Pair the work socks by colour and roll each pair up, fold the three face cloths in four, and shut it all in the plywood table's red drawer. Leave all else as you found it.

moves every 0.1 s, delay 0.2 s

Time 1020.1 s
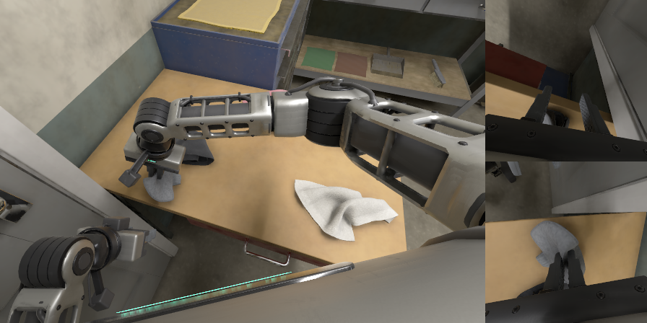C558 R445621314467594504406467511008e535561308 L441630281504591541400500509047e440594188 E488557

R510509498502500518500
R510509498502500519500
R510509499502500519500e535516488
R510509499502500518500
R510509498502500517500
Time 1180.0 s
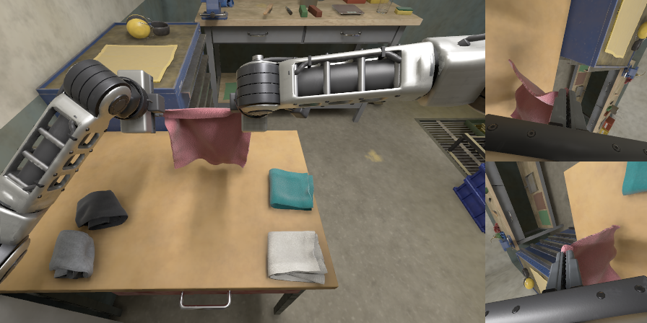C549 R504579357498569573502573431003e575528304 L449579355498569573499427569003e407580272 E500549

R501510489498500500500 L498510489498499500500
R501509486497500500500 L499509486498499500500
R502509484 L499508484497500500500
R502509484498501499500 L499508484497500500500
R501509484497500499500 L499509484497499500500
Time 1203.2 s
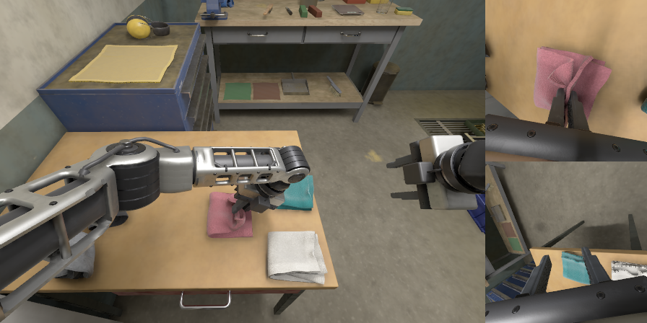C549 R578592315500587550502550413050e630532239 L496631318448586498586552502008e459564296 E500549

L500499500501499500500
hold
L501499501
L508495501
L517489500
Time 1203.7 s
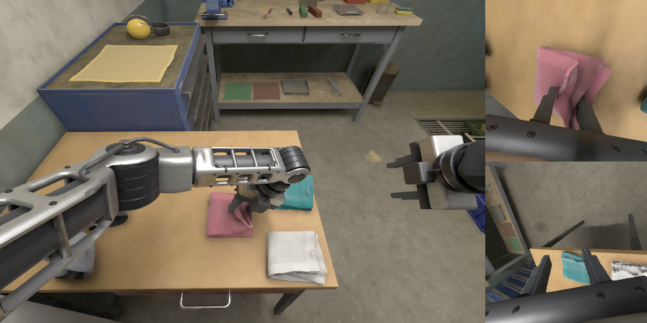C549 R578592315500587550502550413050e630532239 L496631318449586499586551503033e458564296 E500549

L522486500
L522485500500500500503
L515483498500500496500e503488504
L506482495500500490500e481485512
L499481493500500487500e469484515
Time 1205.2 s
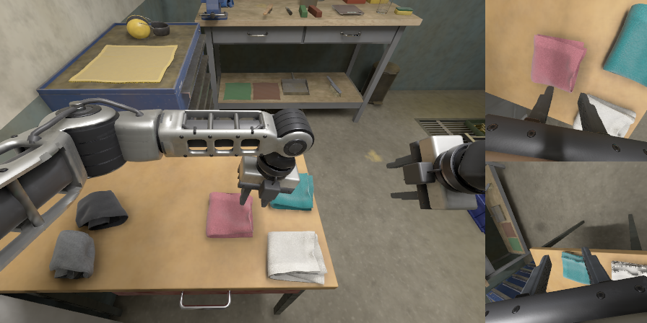C549 R578592315500587550502550413050e630532239 L506612313476597500597524503041e448552302 E500549

L522515530502501487504
L522515530503501487500
L522515531503501487505
L522515531503501487500
L521513529503501488500
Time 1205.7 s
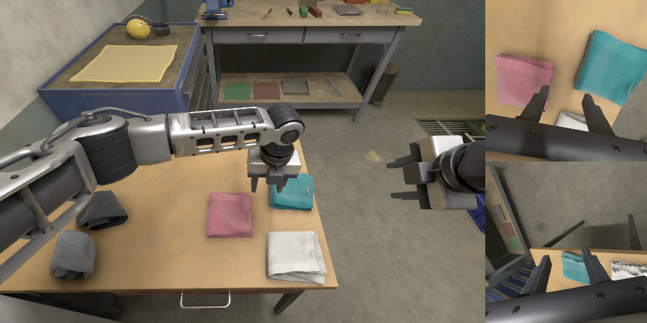C549 R578592315500587550502550413050e630532239 L515618326495600503600505502055e451556301 E500549

L513508517502500493500
L505503506501500497500
hold
hold
L501508499500501500500
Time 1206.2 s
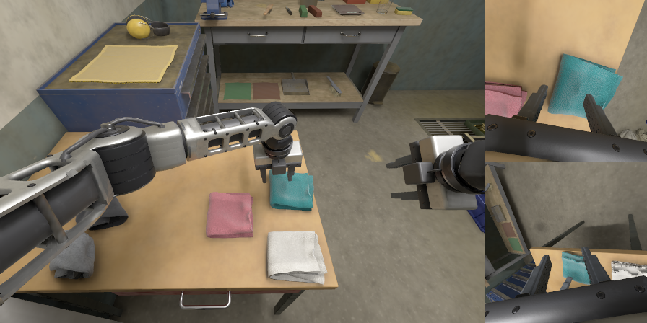C549 R578592315500587550502550413050e630532239 L524624339513599507599487501060e456559299 E500549

L501516499
L501519498499501500500
L501518499499502500500
L502519498
L502517498500502499500
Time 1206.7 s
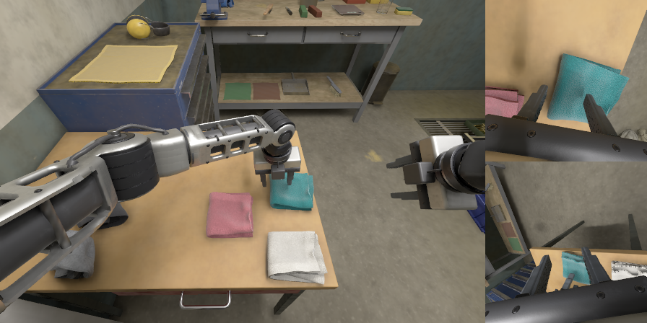C549 R578592315500587550502550413050e630532239 L524630339513599506599487500060e458561298 E500549

L501510499
L499504500
hold
hold
L500502500499500501490
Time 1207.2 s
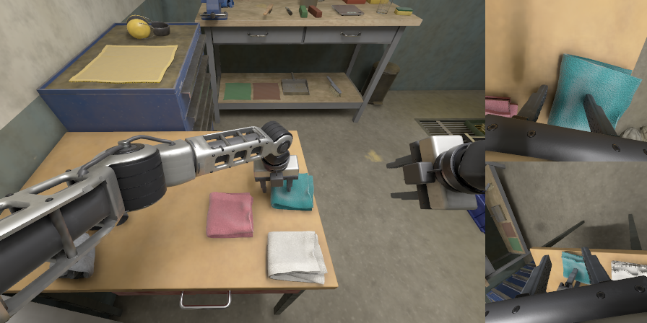C549 R578592315500587550502550413050e630532239 L525636339514599505599486497060e460564296 E500549

L502502499499499500500
L503503499499499499490
L505503499500500498500
L505503500500500497490
L506502499499500495500
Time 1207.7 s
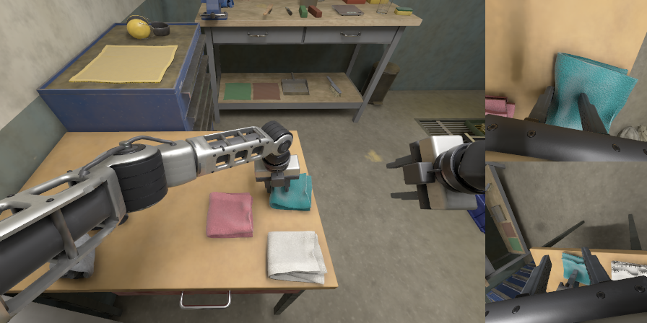C549 R578592315500587550502550413050e630532239 L526636338515599505599485498040e460564296 E500549

L505503499499500494490
L505502499500500492500
L504502499500500491490
L504502499499500493490
L502503500499500497493
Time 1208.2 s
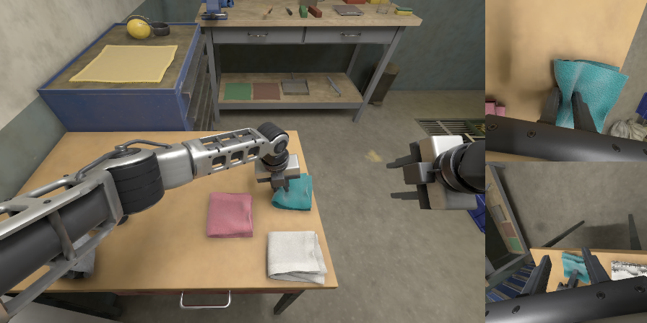C549 R578592315500587550502550413050e630532239 L529636338526597504597475498022e458566295 E500549

L501503500500500500493
L500503499500499500494
L500503499500499500494
L499503500499500500495
hold
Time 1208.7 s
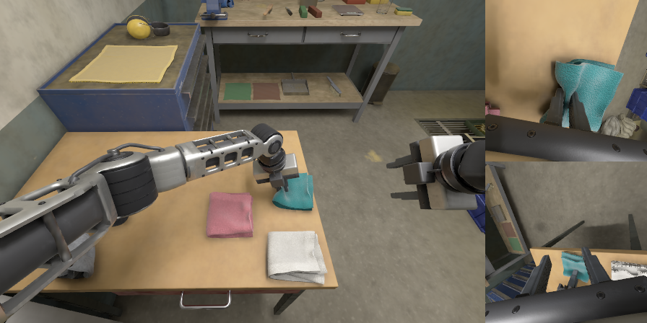C549 R578592315500587550502550413050e630532239 L530636338532595504595468498010e455567295 E500549

L500503500500500501500
hold
hold
hold
hold
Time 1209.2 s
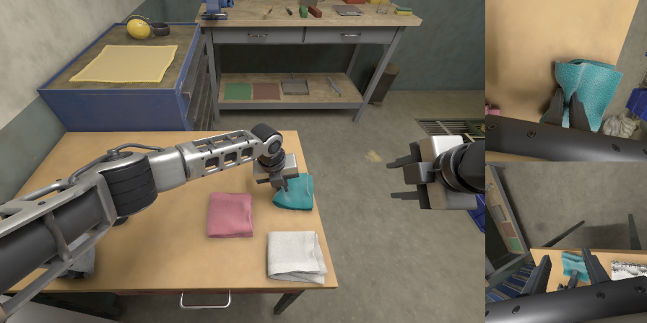C549 R578592315500587550502550413050e630532239 L530636338532595504595468498010e455567295 E500549

L503492500500500503500
L507483499500500505500
L509478499500500506500
L508475499500500505500
L504473500500500505500
L499472499501499505500
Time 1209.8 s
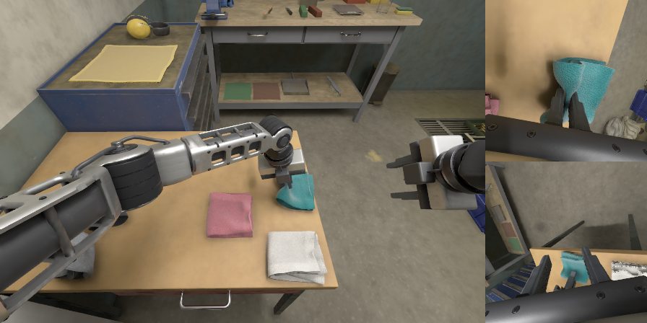C549 R578592315500587550502550413050e630532239 L532630338526596504596474497010e458564296 E500549

L497471499502499505500
L496471499502500505500
L496472499501500505500
L494473499501500505500
L486477501501500504500
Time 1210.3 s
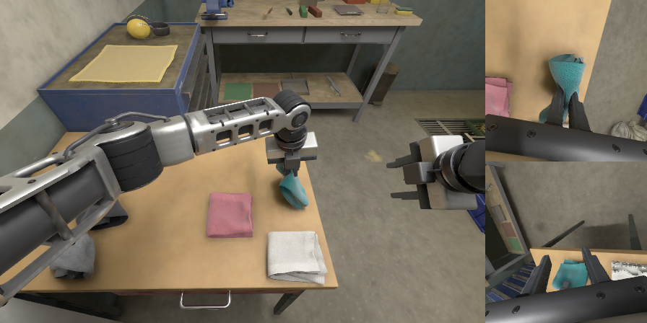C549 R578592315500587550502550413050e630532239 L532615338518598507598482497010e459556299 E500549

L477483503501499502500
L473486504501499501500e474492506
L473486504501500502500
L473486503
L473486503501500502500
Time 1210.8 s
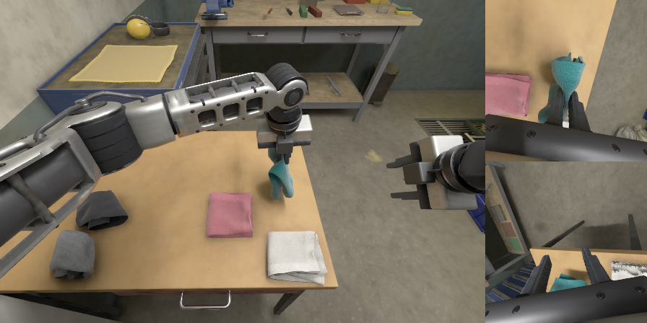C549 R578592315500587550502550413050e630532239 L523603338513599509599487498010e451550302 E500549

L472486504501500502500
L472486504501500502500
L473486504
L473486503501500502500
L473487503
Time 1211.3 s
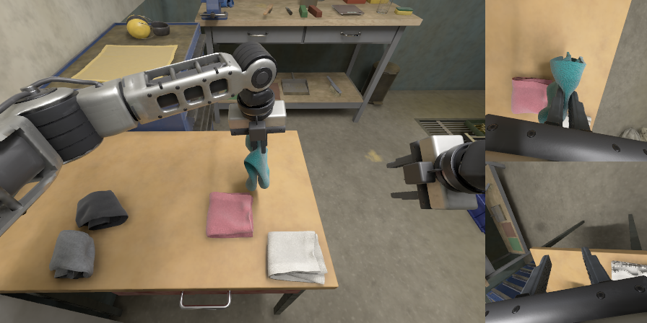C549 R578591315500587550502550413050e630532239 L509595340510599511599490498010e438547303 E500549

L473487504501500502500
L473486504501500502500
L473486504501500502500
L472488504501499502500
L471489505501499502500
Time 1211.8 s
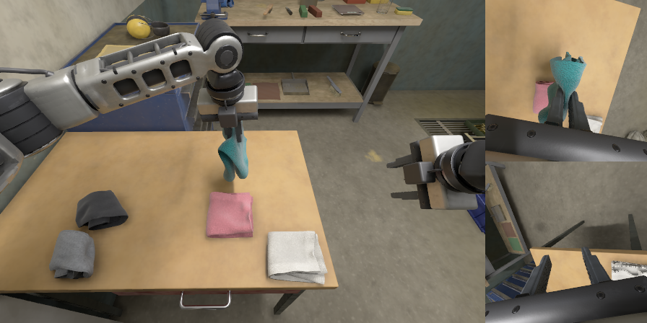C549 R578591315500587550502550413050e630532239 L494588342508599513600492497010e426543302 E500549

L470490506501499502500
L470490507501499502500e480491493
L470490506501499503500e481489493
L470490506501498503500
L470490506501498502500
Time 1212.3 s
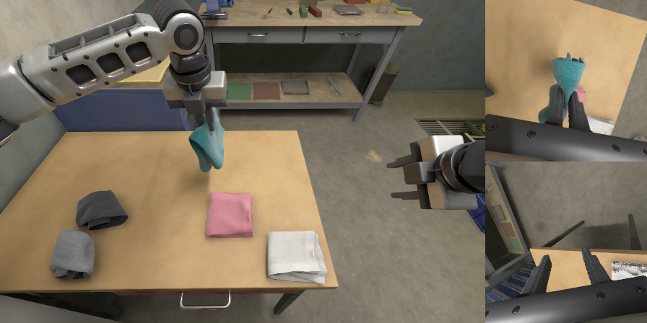C549 R578592315500587550502550413050e630532239 L478582345505599515600495499010e415540298 E500549

L470490506502499502500
L470490506502499502500
L471490506501499502500
L471490506501499502500
L470490506501499502500
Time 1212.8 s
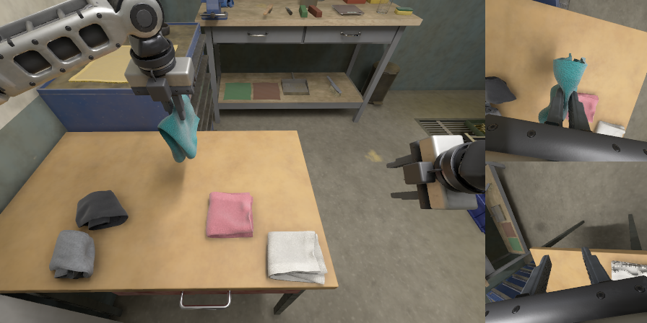C549 R578591315500587550502550413050e630532239 L462576348502598518600498501010e406536294 E500549

L470490506502498502500
L472491505
L483494503
hold
hold
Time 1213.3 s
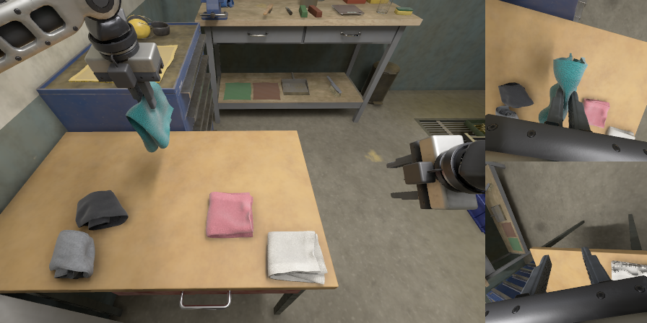C549 R578591315500587550502550413050e630532239 L446571351499598520600500503010e398534289 E500549

L500500500
hold
hold
hold
hold
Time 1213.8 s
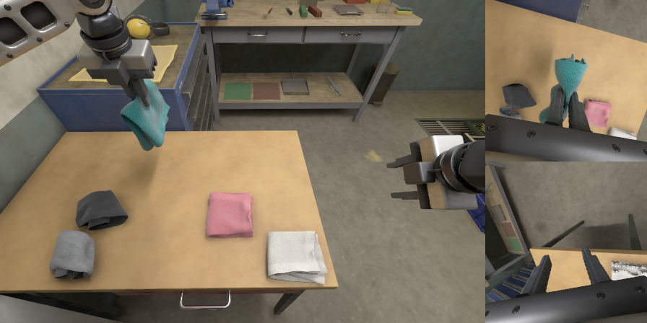C549 R578591315500587550502550413050e630532239 L445570351499598520600500503010e398534288 E500549

hold
hold
hold
hold
hold
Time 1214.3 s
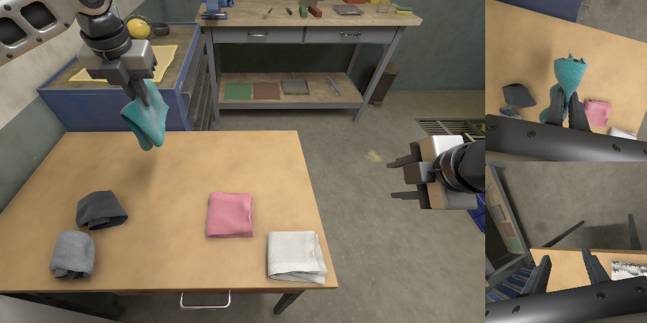C549 R578591315500587550502550413050e630532239 L445570351499598520600500503010e398534288 E500549

hold
hold
B497500500
B489500500
B477500500
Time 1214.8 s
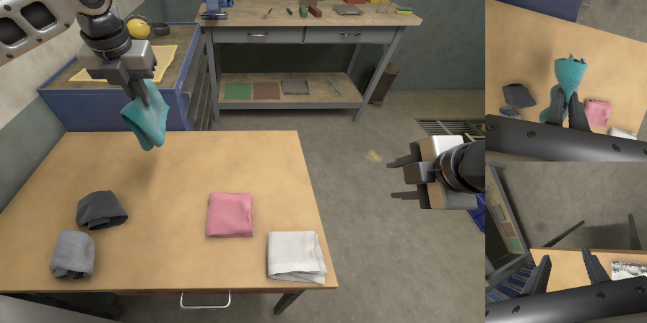C549 R578591315500587550502550413050e630532239 L445570351499598520600500503010e398534288 E500549

B464500500
B453500500
B445500500
B440500500
B437500501
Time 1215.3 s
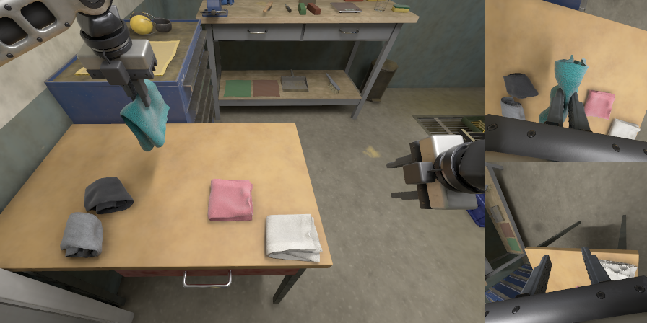C549 R578592315500587550502550413050e630532239 L445571351499598520600500503010e398534288 E500549

B436500501
B437500500
B441500500
B447500500
B456500500
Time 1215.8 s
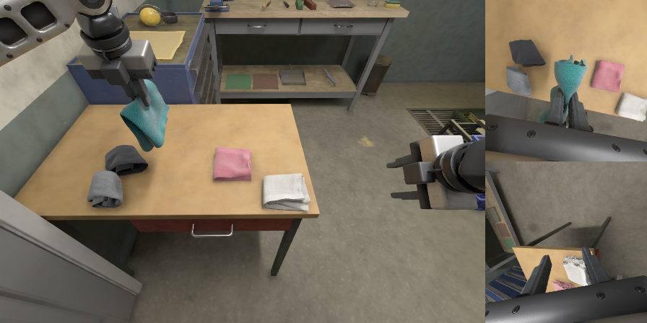C549 R578591315500587550502550413050e630532239 L445570351499598520600500503010e398534289 E500549

B466500500
L500501502 B478500500
B490500500
hold
hold
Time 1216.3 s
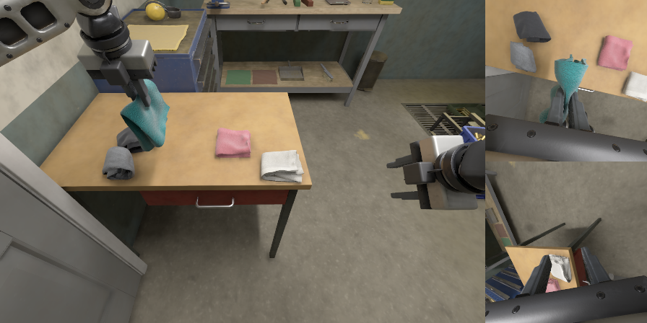C549 R578591315500586550502550414050e630532239 L445570351499598521600500503010e398534289 E500549

hold
hold
hold
hold
hold
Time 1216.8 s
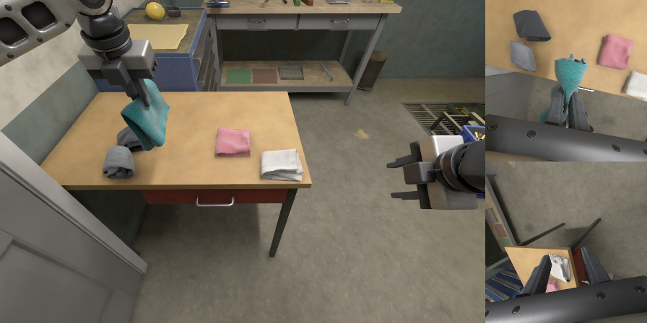C549 R578591315500587550502550413050e630532239 L445570351499598520600500503010e398534289 E500549

R500502500 L500502500
R500508500e500508500 L500508500e500508500
R500516500e500517500 L500516500e500517500
R500522500e500522500 L500522500e500522500
R500526500e500522501 L500526500e500523500
R500526500e500521501 L500526500e499523499
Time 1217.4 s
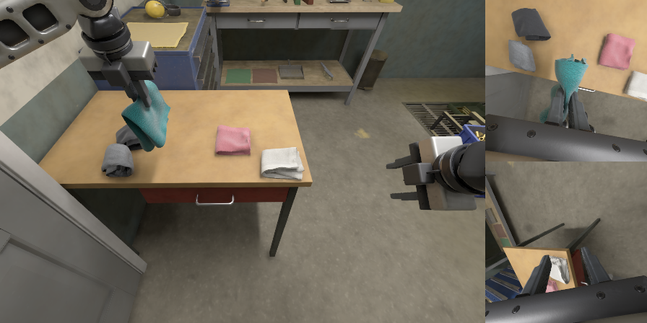C549 R578592315500587550502550413050e630532239 L445571351499598520600500503010e398534288 E500549

R500522500e500521500 L500522500e500521500
R500520500e500521500 L500519500e500520500
R500520500e500521500 L500520500e500521500
R500521500e500521500 L500521500e500521500
R500521500e500521500 L500521500e500521500
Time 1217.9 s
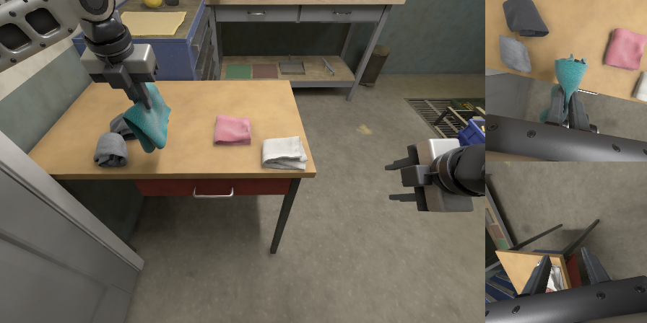C549 R578593315500587550502550413050e630532239 L445572351499598520600500503010e398534288 E500549

R500521500e500521500 L500520500e500520500
R500519500e500521499 L500519500e500520500
R500515500e500521498 L499515500e501519501
R500508500e500513498 L499508500
L500502500
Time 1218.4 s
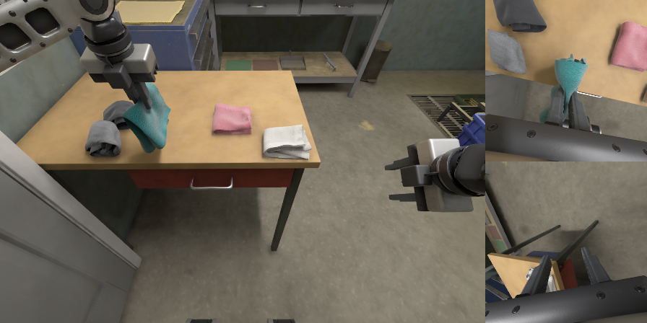C549 R578593315500587550502550413050e630532239 L445572351499598520600500503010e398534288 E500549

hold
hold
L500501500
hold
hold
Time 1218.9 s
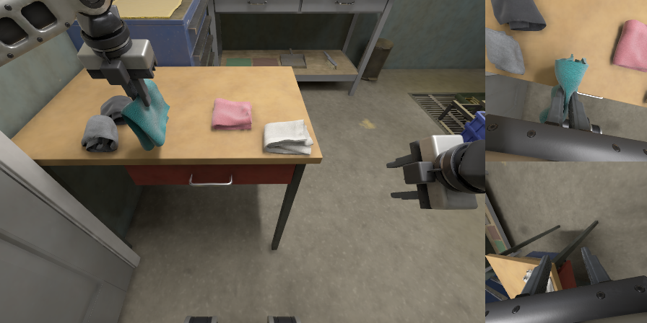C549 R578591315500587550502550413050e630532239 L445570351499598520600500503010e398534288 E500549

hold
hold
hold
hold
hold
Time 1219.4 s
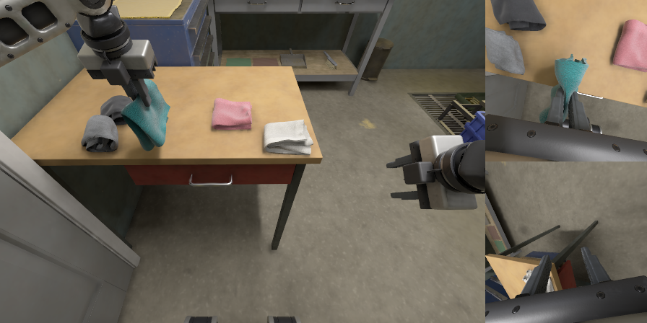C549 R578592315500587550502550413050e630532239 L445570351499598520600500503010e398534288 E500549

R480505501502500500497
R459510503504500500496
R450512504504500500500
R450512504504500501500
R450512504505500501500
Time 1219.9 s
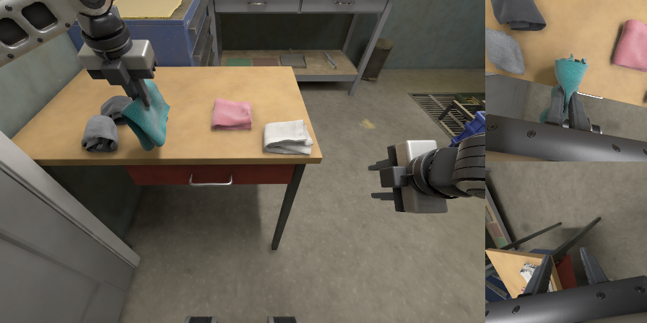C549 R567594316500585553502553415046e629534248 L445570351499598520600500503010e398534288 E500549

R451512504505500500496e468520555
R451512504505500500500e464521551
R451511504505499500500e458521546
R450511503504499500500
R451512504504500501497
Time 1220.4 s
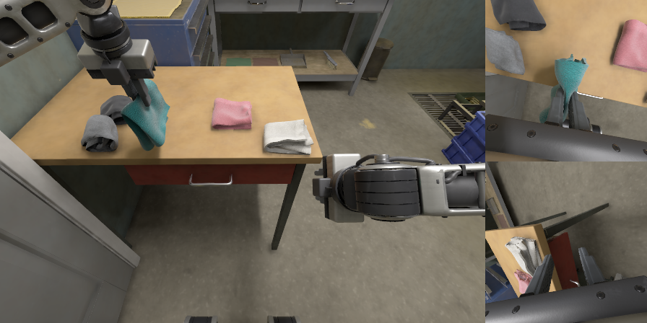C549 R540601318499580560502560420042e614544277 L445570351499598520600500503010e398534288 E500549

R453514507504500501500
R456515510503500500500
R457516511502500500500
R457516511502499500500e457513513
R457516511503499500500e457511510
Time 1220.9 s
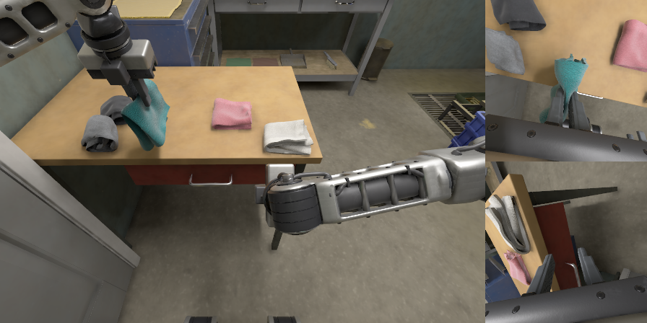C549 R517607321499576565502565424039e588556294 L445570351499598520600500503010e398534289 E500549

R458516511503500500497e458512506
R458516511502500501500e458511503
R457516511502499501500
R457516511502499500500
R460515510502500500500
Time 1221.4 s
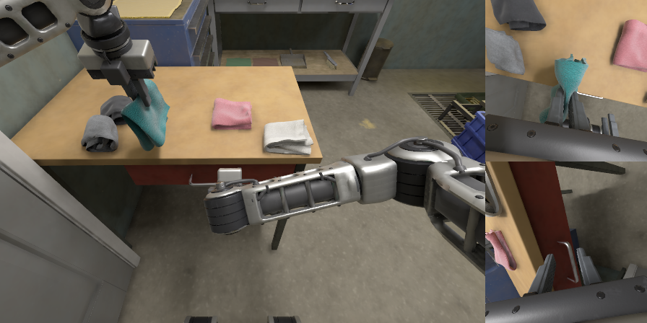C549 R491617327499572569501569428036e564563298 L445570351499598520600500503010e398534288 E500549

R475509506
hold
hold
hold
hold
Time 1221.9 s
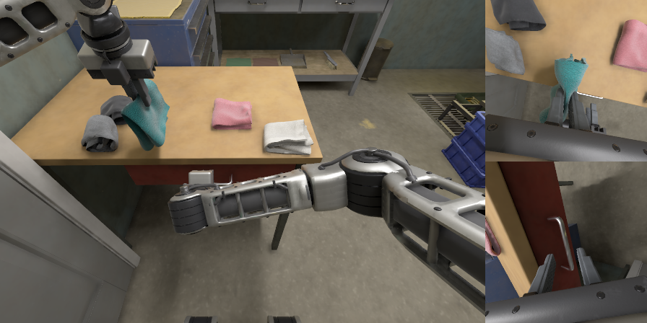C549 R478622331499571570501570429036e548567296 L445570351499598520600500503010e398534289 E500549

hold
R501501501
hold
hold
R500500500
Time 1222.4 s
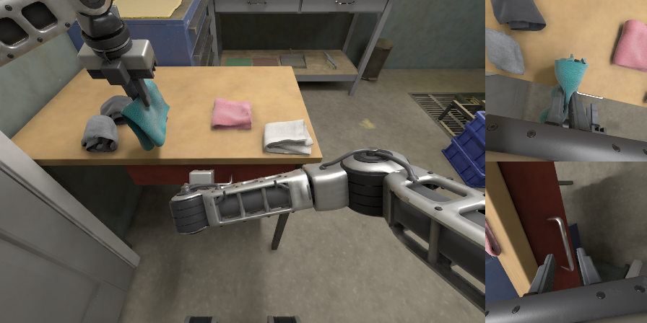C549 R478622331499571570501570429036e549567296 L445570351499598520600500503010e398534288 E500549

hold
hold
R499507507500500500497
R499514514500500500493
R499518517
R499517517501499500497
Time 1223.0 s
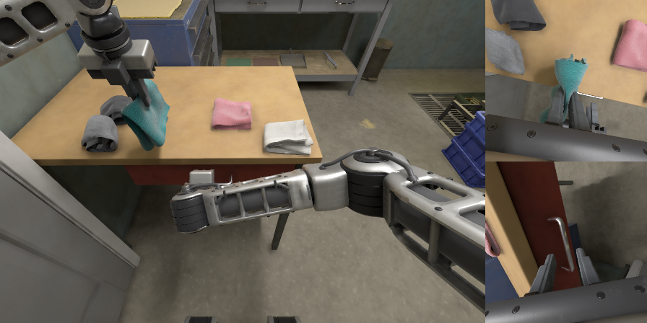C549 R478623332499571570501570429033e549567296 L445570351499598520600500503010e398534289 E500549

R498517516
R499516515
R499510509
hold
hold
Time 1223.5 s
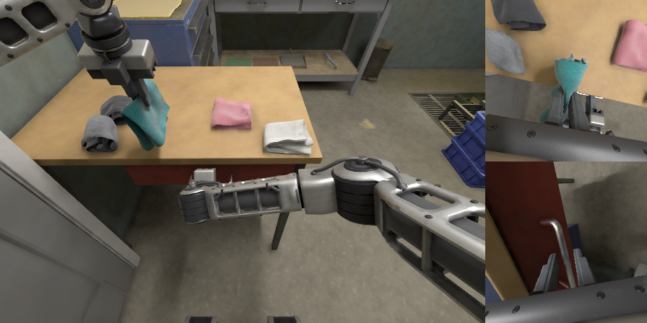C549 R477633341498570571502571430026e546570294 L445570351499598520600500503010e398534288 E500549

hold
R501500501500501500474
hold
hold
hold
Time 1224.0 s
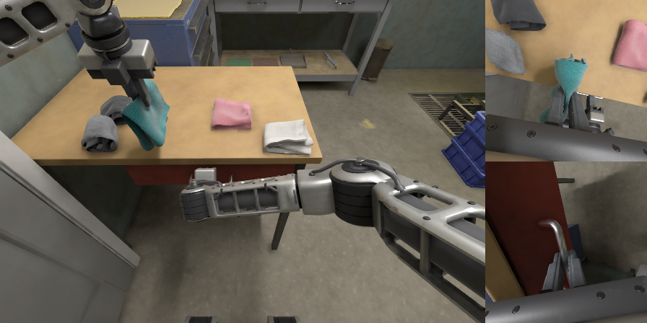C549 R477633342499570571502571430009e545570294 L445570351499598520600500503010e398534289 E500549

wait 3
R500500499
R500500496
R500500494499501500500
R500500492
R500500490
R500500489499500500500
R500500489e501498501
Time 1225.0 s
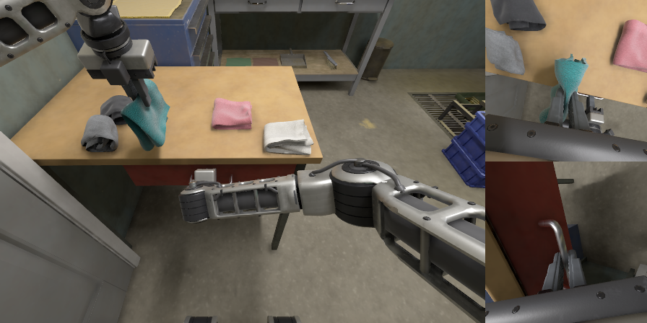C549 R477633341499571571501571429010e545570294 L445570351499598520600500503010e398534288 E500549

R500500490498500501500
R500500490
R500500490
R500500490
R500500490
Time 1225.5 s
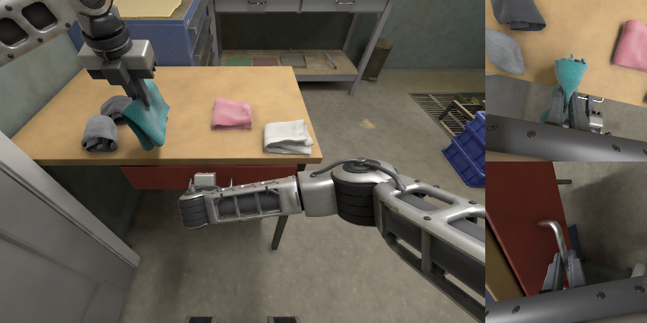C549 R477633337499571570501570429010e546570294 L445571351499598520600500503010e398534288 E500549

R500500491
R500500493
hold
hold
R500501483496500500500
R500501471492500500500
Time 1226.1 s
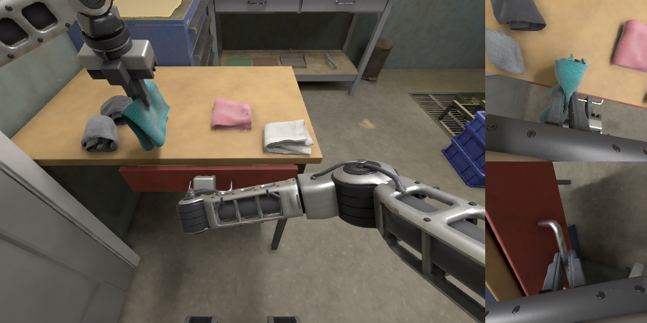C549 R477633335499571570501570429010e546571294 L445571351499598520600500503010e398534288 E500549

R500501464491500500500
R500500465492500500500
R499500465491500500500
R499500466491500500500e501503498
R499500467491500500500e500503498
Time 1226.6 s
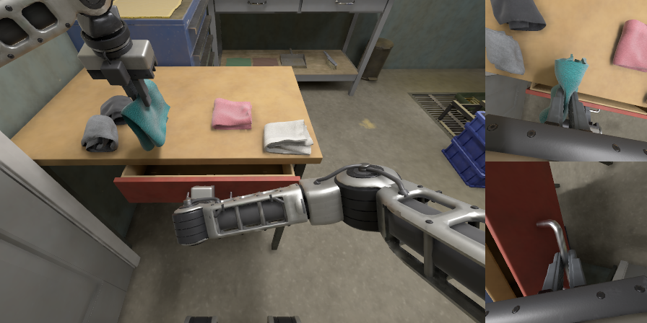C549 R477634323499578563502563422010e548572293 L445571351499598520600500503010e398534288 E500549

R499500468491500501500e500504497
R499500468491500501500
R499500468491500501500
R499500468491500501500
R498500469491500501500
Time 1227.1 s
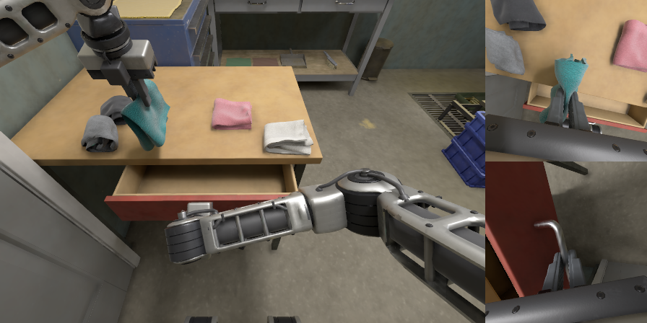C549 R478634309499586551502551414010e548574291 L445571351499598520600500503010e398534288 E500549

R498500468490500501500
R498499468490500501500
R498499468490500501500
R498499470491500501500
R498499479
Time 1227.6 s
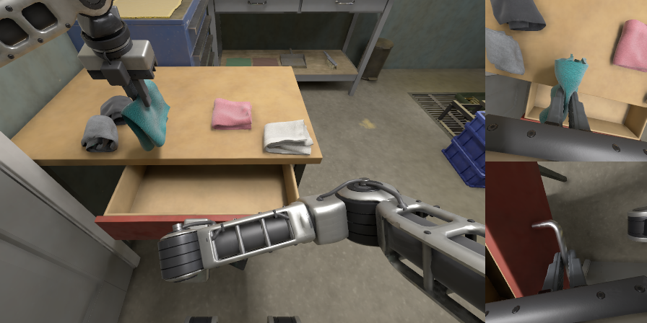C549 R478634294500593538502538407010e548578289 L445571351499598520600500503010e398534288 E500549

R498499489497500501500
hold
hold
R498499494
R498499491498500501500
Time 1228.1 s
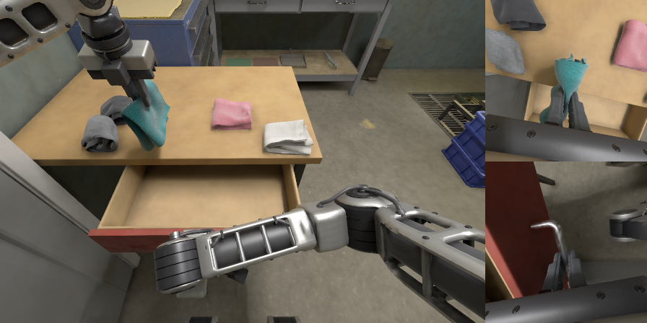C549 R478634288500595531502531405010e548579287 L445571351499598520600500503010e398534288 E500549

R498499489497500501500
R498499489497500501500
R498499489497500501500
R498500488496500501500
R498500488
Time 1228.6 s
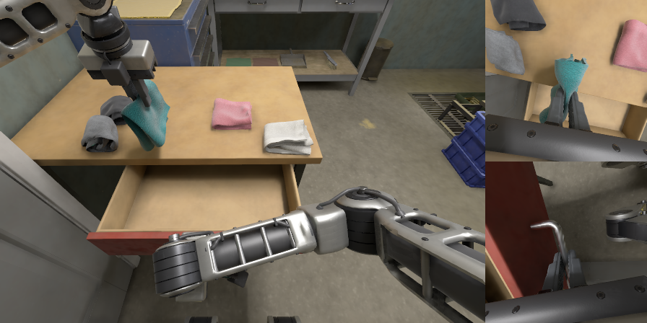C549 R478634285500596529502529404010e548580287 L445571351499598520600500503010e398534288 E500549

R497500488497500501500
R497500488497500501500
R497500488496500501500
R497500489496500501500
R497500489
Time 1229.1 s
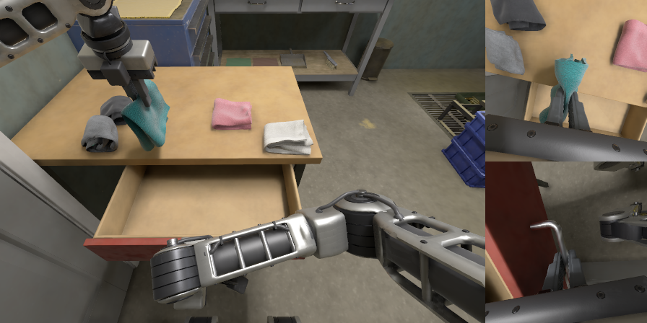C549 R478634282500597526502526403010e548581286 L445571351499598520600500503010e398534288 E500549

R497500488497500501500
R497500488496500501500e498500500
R497500488
R497500489497500501500
R497500488496500501500
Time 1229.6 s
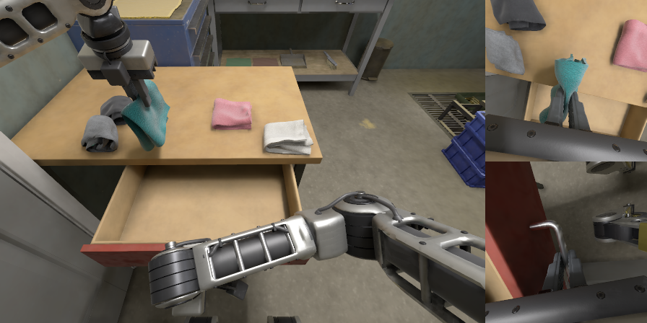C549 R478634279500598522502522402010e547581286 L445571351499598520600500503010e398534288 E500549

R497500488
R497500488497500502500
R497500489496500502500
R497500489
R497500489497500501500
